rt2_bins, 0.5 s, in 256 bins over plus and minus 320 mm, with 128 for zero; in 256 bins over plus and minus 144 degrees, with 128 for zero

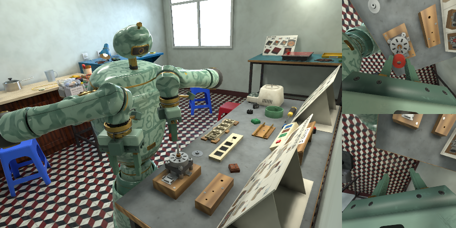R 427 -338 209, 0 -1 -100, 87 50 0, 56. L 403 -105 202, 0 0 -100, 80 -60 0, 31. Base. Camera 865 -620 581, -62 69 -39, 76 64 -8

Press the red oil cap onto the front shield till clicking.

0 128 128 128 128 128 128 125 131 132 117 128 128 128 205 128 128 128
